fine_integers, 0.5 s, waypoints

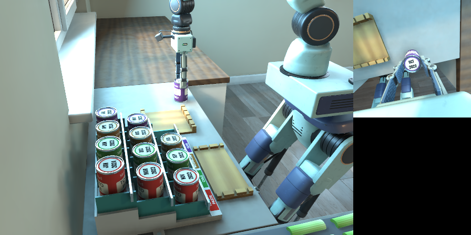R 367 -269 866, 0 1 -100, 0 -100 -1, 53. Base. Camera 635 792 1299, -20 -85 -48, -97 23 0
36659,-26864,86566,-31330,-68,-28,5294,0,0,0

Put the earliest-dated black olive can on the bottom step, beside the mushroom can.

37055,-25787,89807,-31338,-74,-33,3958,3,-14,0
